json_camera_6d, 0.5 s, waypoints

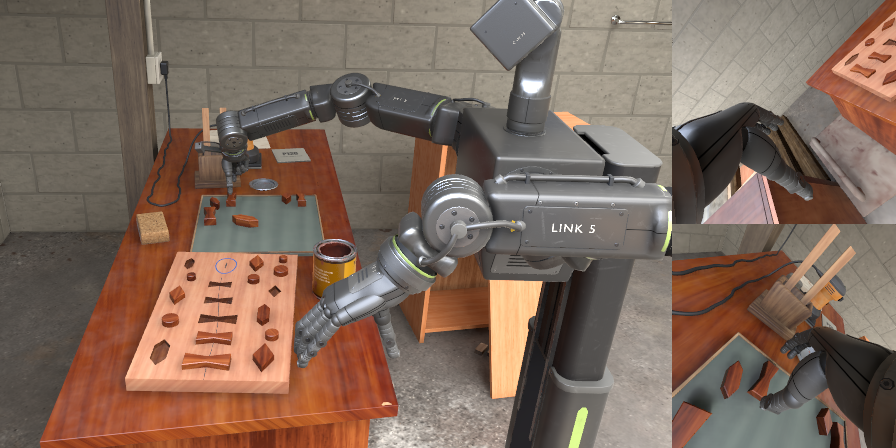R -270 -103 1679, -4 90 44, -10 -44 89, 64, tips 13 1 104, 20 78 105, 5 78 105, -8 33 55, -18 33 50. L 14 140 732, -4 90 44, 100 3 3, 81, tips 13 10 103, 18 -89 104, 3 -90 105, -11 -90 102, -24 -88 86. Base. Camera 720, 4 -90 -44
{"right": {"position": [-0.270, -0.103, 1.679], "rotation": [-0.995, 0.010, -0.104, -0.097, -0.443, 0.891], "gripper": 0.064, "thumb": [0.013, 0.001, 0.104], "index": [0.020, 0.078, 0.105], "middle": [0.005, 0.078, 0.105], "ring": [-0.008, 0.033, 0.055], "little": [-0.018, 0.033, 0.050]}, "left": {"position": [0.014, 0.140, 0.732], "rotation": [-0.013, -0.443, 0.896, 0.999, 0.029, 0.028], "gripper": 0.081, "thumb": [0.013, 0.010, 0.103], "index": [0.018, -0.089, 0.104], "middle": [0.003, -0.090, 0.105], "ring": [-0.011, -0.090, 0.102], "little": [-0.024, -0.088, 0.086]}, "base": [0.000, 0.000, 0.000]}

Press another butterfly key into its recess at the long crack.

{"right": {"position": [-0.271, -0.078, 1.689], "rotation": [-0.994, 0.006, -0.111, -0.102, -0.442, 0.891], "gripper": 0.064, "thumb": [0.013, 0.001, 0.104], "index": [0.020, 0.077, 0.105], "middle": [0.005, 0.078, 0.105], "ring": [-0.008, 0.034, 0.054], "little": [-0.018, 0.033, 0.050]}, "left": {"position": [0.014, 0.140, 0.732], "rotation": [-0.012, -0.443, 0.897, 0.999, 0.030, 0.028], "gripper": 0.081, "thumb": [0.013, 0.010, 0.103], "index": [0.018, -0.089, 0.104], "middle": [0.003, -0.090, 0.105], "ring": [-0.011, -0.090, 0.102], "little": [-0.024, -0.088, 0.086]}, "base": [0.000, 0.000, 0.000]}
